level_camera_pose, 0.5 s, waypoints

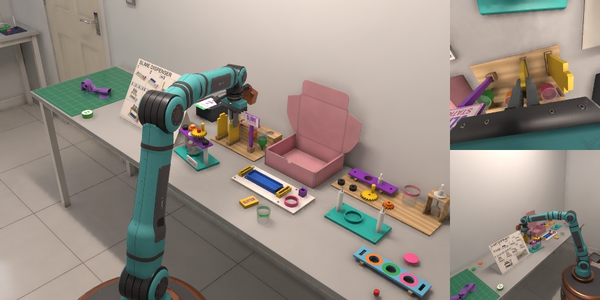R 40 933 1777, 0 100 0, -70 0 72, 7. Base. Camera 1838, 0 51 86, 100 0 0
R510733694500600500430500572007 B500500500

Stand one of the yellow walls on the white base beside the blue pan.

R510713687500600500430500572000
